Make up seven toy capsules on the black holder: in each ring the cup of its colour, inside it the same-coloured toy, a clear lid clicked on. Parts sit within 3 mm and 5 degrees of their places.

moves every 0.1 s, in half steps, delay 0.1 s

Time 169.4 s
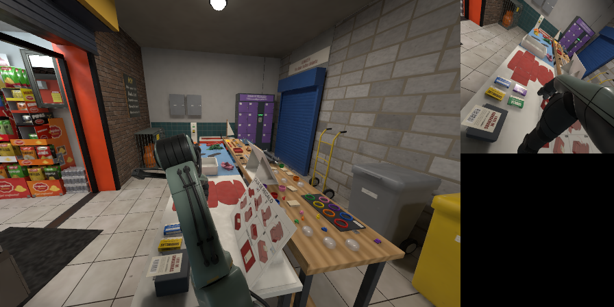C516 R470578358500600500505500600115t519487648i527625649m505626650r484626645e510583281

hold
R510498499
R524496498503502499500
R548492497505504498500
R572488495508506498500
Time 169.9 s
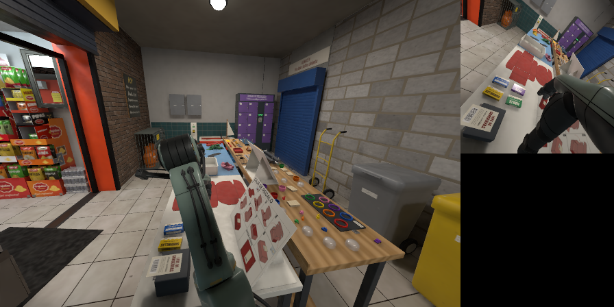C516 R475577358500600502506498600115t519487648i527625649m505626650r484626645e512585280

R589486493508508498500
R596486492508508498500
R601486492509510496500
R601484492511510497500
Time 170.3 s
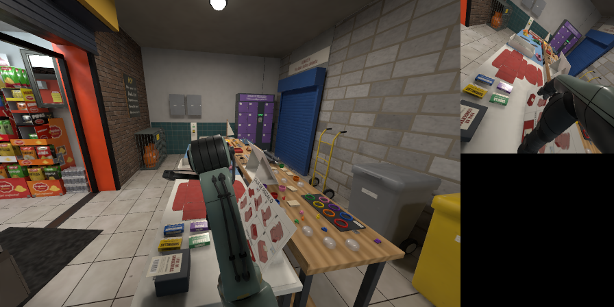C516 R496574357502600510513490599115t519487648i527625649m505626650r484626645e521591279

R600484494511508497500
R600484494509508496500
R601484492509510496500
R601484492509510496500
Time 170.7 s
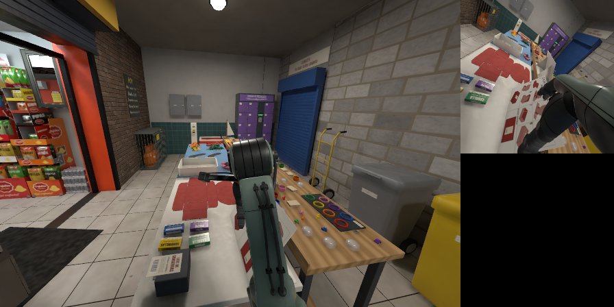C516 R518571356504598518519482596115t519487648i527625649m505626650r484626645e532595278

R601486492510510494500
R600484494510510494500
R598484493509508496500
R599486491511508497500
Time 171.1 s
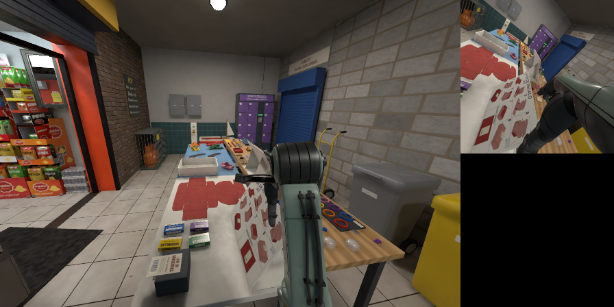C516 R541567355508596525524474593115t519487648i527625649m505626650r484626645e542598278

R601486492511510497500
R601484492511510497500
R598484493511510497500
R598486493509510496500
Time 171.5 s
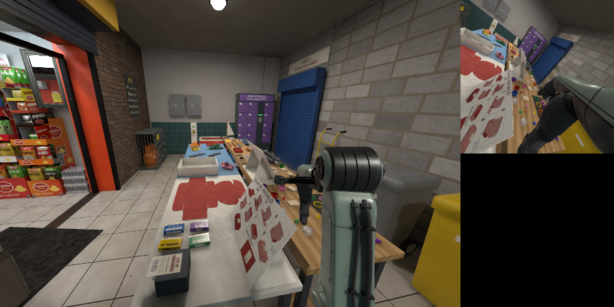C516 R563563354512594533530465589115t519487648i527625649m505626650r484626645e554600276

R593486493509508496500
R586486493509508496500
R567490494508506498500
R546494496505504498500
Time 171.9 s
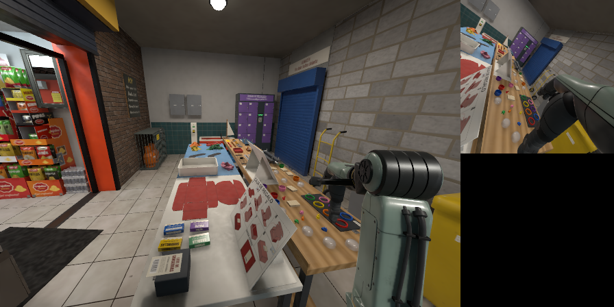C516 R582561354515591538534459585115t519487648i527625649m505626650r484626645e564601275

R524496498
R507498499501502498500
hold
hold
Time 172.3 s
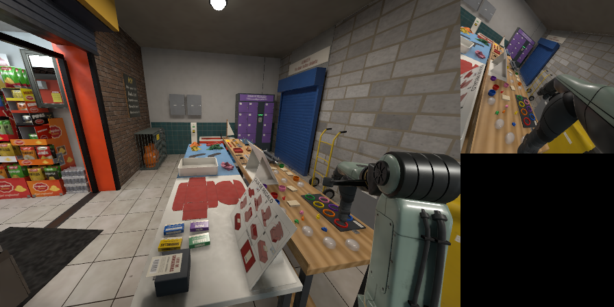C516 R585560353516591539535458584115t519487648i527625649m505626650r484626645e565601274

hold
B500500501
B500500504
B500500509
B500500513
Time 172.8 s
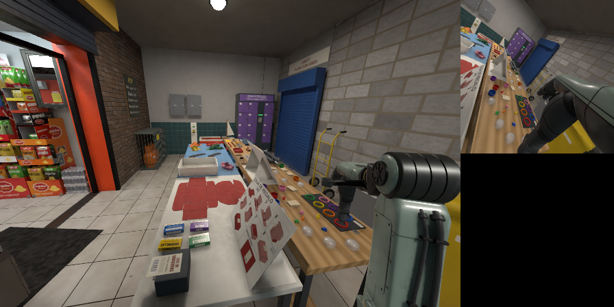C516 R584560354516591539534458584115t519487648i527625649m505626650r484626645e564601274

B500500517
B500500522
R499500502 B500500526
B500500529
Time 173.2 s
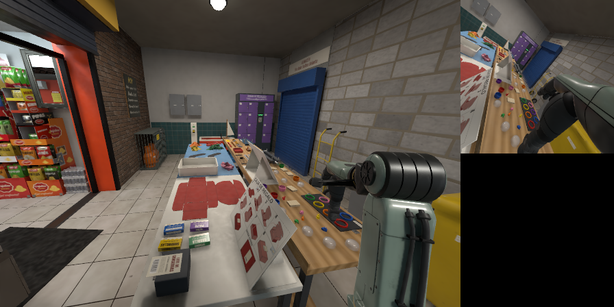C516 R575560355514591540529458586115t519487648i527625649m505626650r484626645e559601275

B500500533
R498500499 B500500537
B500500540
B500500543
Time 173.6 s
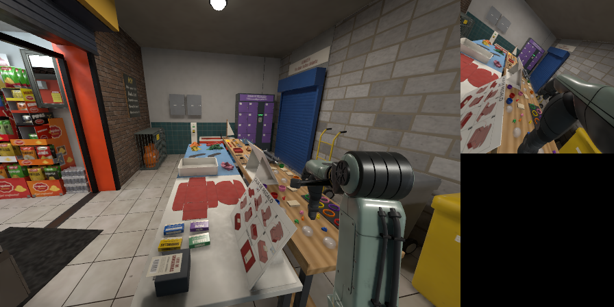C516 R558560356510591541520458588115t519487648i527625649m505626650r484626645e551601275

B500500547
B500500550
B500500553
B500500555
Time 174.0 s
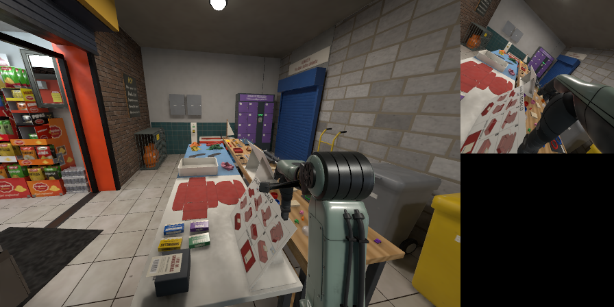C516 R536560355503591542507458590115t519487648i527625649m505626650r484626645e540601273

B500500558
B500500561
R498500499 B500500563
B500500564
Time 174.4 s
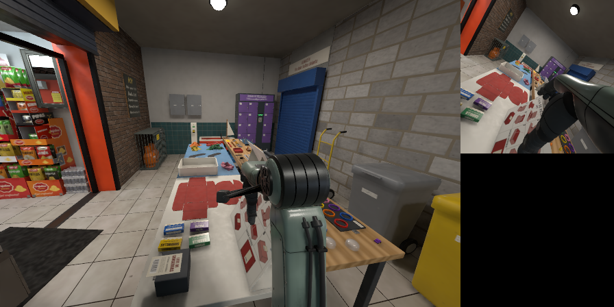C516 R508560348496591542490458590115t519487648i527625649m505626650r484626645e527601269

B500500566
B500500568
B500500569
B500500569
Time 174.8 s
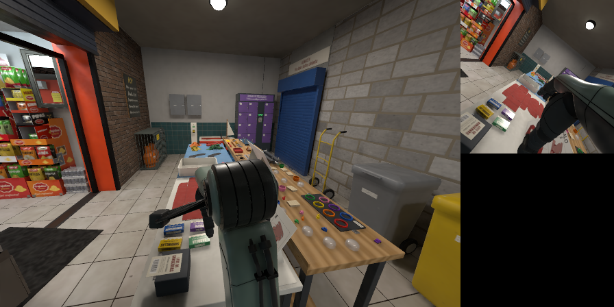C516 R479560335487591540472458586115t519487648i527625649m505626650r484626645e514601261

B500500570
B500500571
B500500571
B500500570
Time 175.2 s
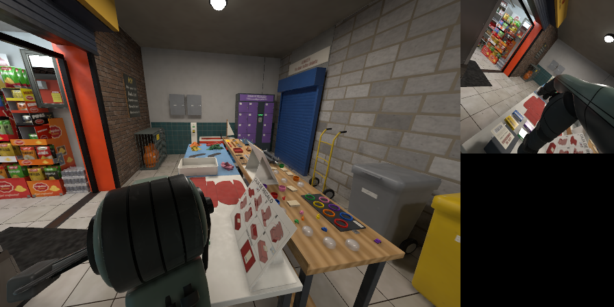C516 R452560315479591537454458578115t519487648i527625649m505626650r484626645e502601250

B500500570
B500500570
B500500568
B500500567
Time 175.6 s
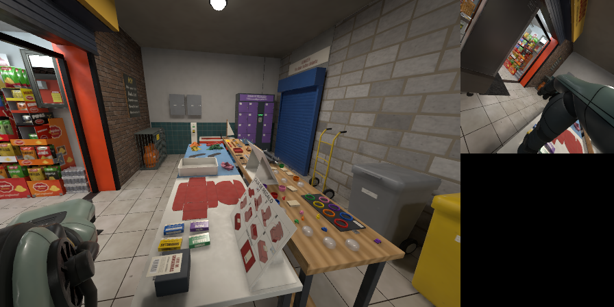C516 R430560290472591531438458566115t519487648i527625649m505626650r484626645e492601238

B500500566
B500500565
B500500562
B500500560
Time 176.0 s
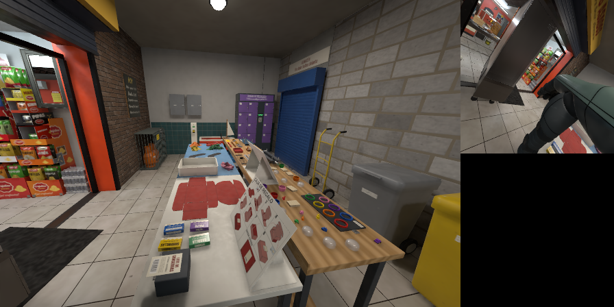C516 R414560263466591525426458553115t519487648i527625649m505626650r484626645e487601224

B500500558
B500500556
B500500553
B500500549
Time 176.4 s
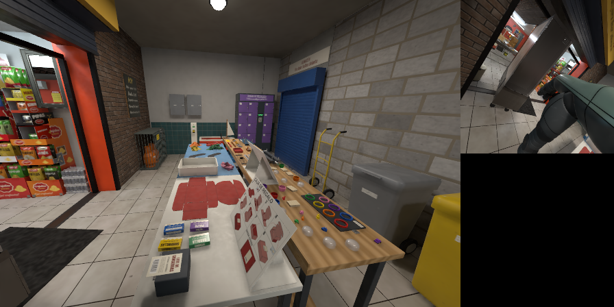C516 R406560237462591518418458539115t519487648i527625649m505626650r484626645e484601212

B500500547
B500500544
B500500540
B500500536
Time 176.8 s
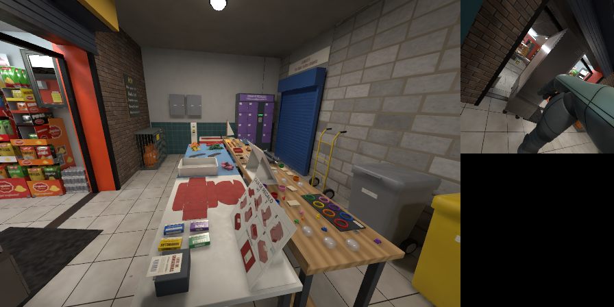C516 R402560215460591513413458527115t519487648i527625649m505626650r484626645e483601202

R501498503 B500500533
B500500529
B500500525
B500500521
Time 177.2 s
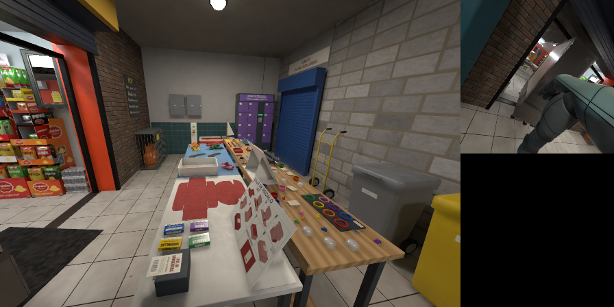C516 R402560200459591509411458518115t519487648i527625649m505626650r484626645e483601195

B500500517
R499500502 B500500512
B500500508
B500500504
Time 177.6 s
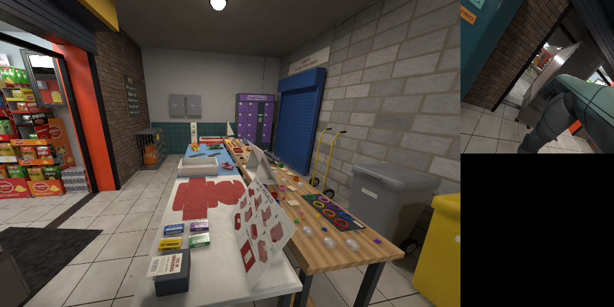C516 R402560193458591507410458514115t519487648i527625649m505626650r484626645e483601192

hold
hold
hold
B505500500
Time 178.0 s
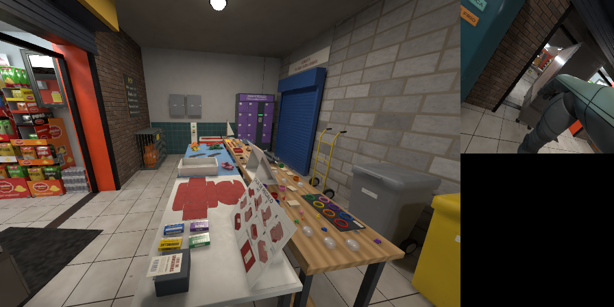C516 R402560193458591507410458514115t519487648i527625649m505626650r484626645e483601192

B512500499
B519500499
B527500499
B534500498
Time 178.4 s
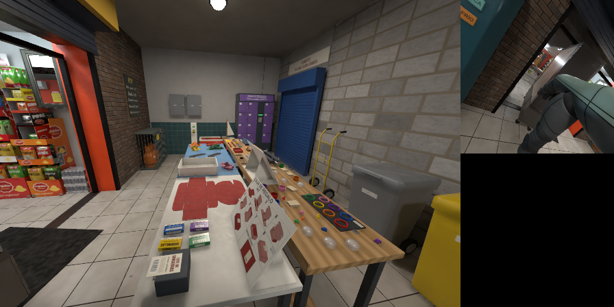C516 R394560191458591507411457514115t519487648i527625649m505626650r484626645e475601191

B540500497
B546500497
B551500498
B555500497
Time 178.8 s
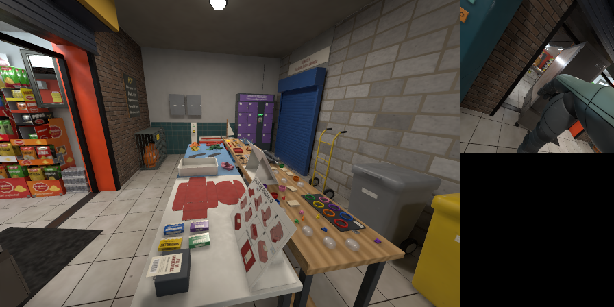C516 R375560189458591507411458514115t519487648i527625649m505626650r484626645e456601188

B558500497
B561500497
B562500497
B562500496
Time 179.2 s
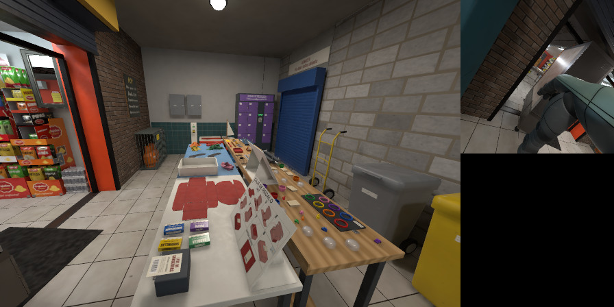C516 R348560185458591507411458515115t519487648i527625649m505626650r484626645e430601183

B561500496
B560500497
B557500497
B554500497
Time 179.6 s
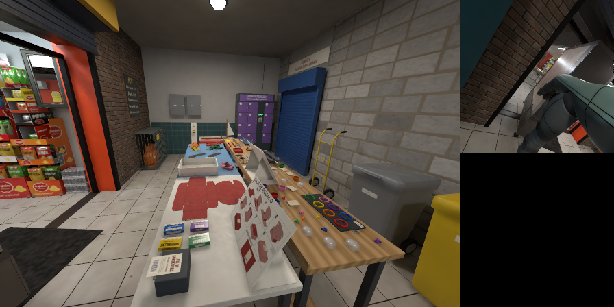C516 R322560182458591508411458516115t519487648i527625649m505626650r484626645e403601180

B549500497
B543500498
B537500498
B531500498
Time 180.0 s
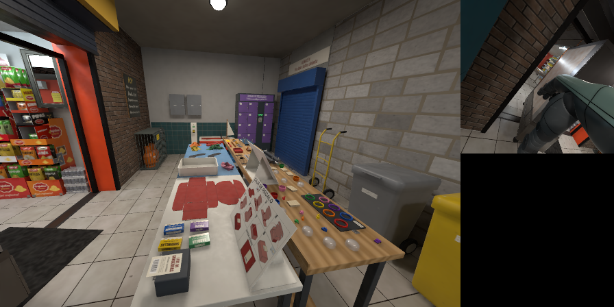C516 R302560180459591508411458517115t519487648i527625649m505626650r484626645e384601177

B524500499
B516500499
B508500500
B503500499
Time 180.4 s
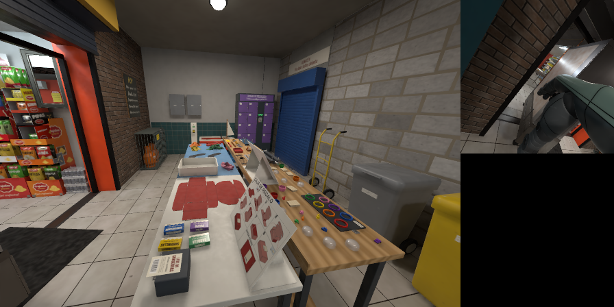C516 R294560179459591508411458517115t519487648i527625649m505626650r484626645e376601176

B504500497
B508500492
B513500487
B518499482
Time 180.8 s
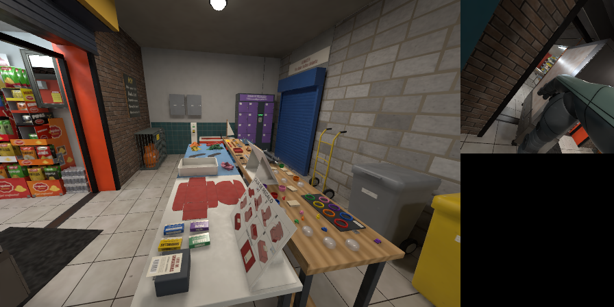C516 R292560182459591509412458519115t519487648i527625649m505626650r484626645e373601177

B522499477
R501500503 B526499474
B529499470
B533499466
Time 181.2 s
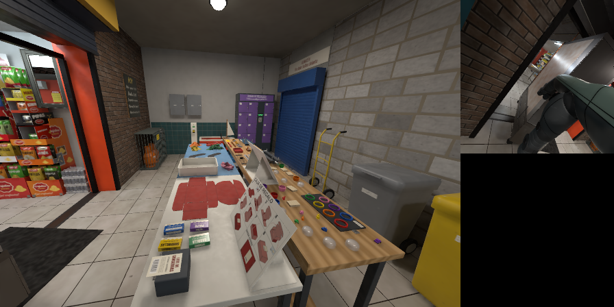C516 R281560194459591513413458526115t519487648i527625649m505626650r484626645e362601182

B538498461
B542498457
B545498456
B548498452
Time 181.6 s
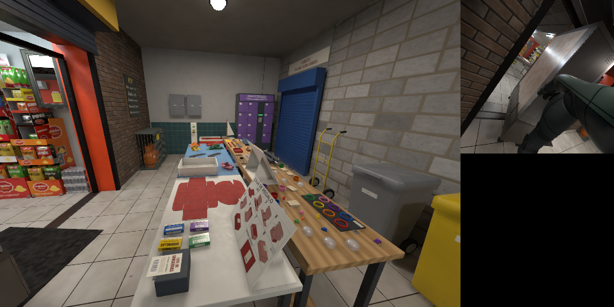C516 R266560214462591518417458537115t519487648i527625649m505626650r484626645e344601192

R499500502 B551497448
B553497445
B556497444
B558497442
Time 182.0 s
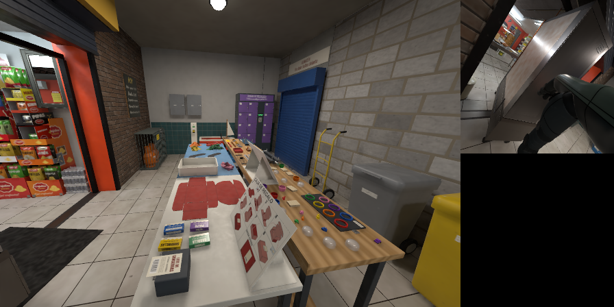C516 R250560243465591524425458551115t519487648i527625649m505626650r484626645e324601208

B560496439
B562496436
R501500503 B564496436
B565496435
